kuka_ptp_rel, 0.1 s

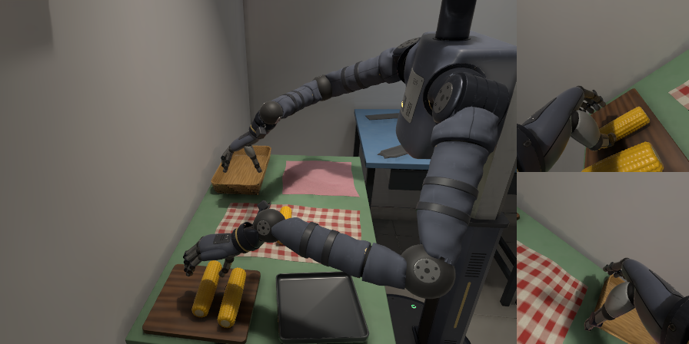R joints 64 30 -77 94 34 -74 67, 604 -91 155, 0 0 -100, 100 0 0, 96, tips 15 -12 123, 21 106 124, 4 106 125, -13 107 122, -28 104 102. L joints 16 40 -24 95 16 -44 33, 617 319 94, 32 0 -95, -95 -2 -32, 57, tips 16 -11 124, 21 -83 125, 4 -83 125, -13 -83 122, -28 -85 109. Torso joints 801. Camera 366 936 711, 15 -87 -48, -99 -15 -5

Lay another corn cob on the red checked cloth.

L: PTP_REL {A1 -0.13, A2 0.17, A3 0.08, A4 -0.10, A5 0.23, A6 0.53, A7 -0.18}
L: GRIP(57.7)
